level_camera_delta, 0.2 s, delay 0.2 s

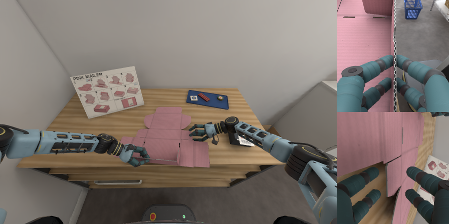R 148 618 370, -86 51 4, -50 -86 8, 36, tips 18 -26 132, 19 26 131, -19 26 131, -19 -26 131. L -116 615 223, 81 57 -12, -15 0 -99, 0, tips 19 8 130, 19 -5 130, -19 -6 130, -19 6 130. Base. Head 0 48. Camera 1486, 0 74 67, 100 0 0

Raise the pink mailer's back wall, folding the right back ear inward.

R486509499500500500499t500500500i500500500m500501500r500500500 L500500500499500499501t500472482i500536470m500536472r500465472 B500500500
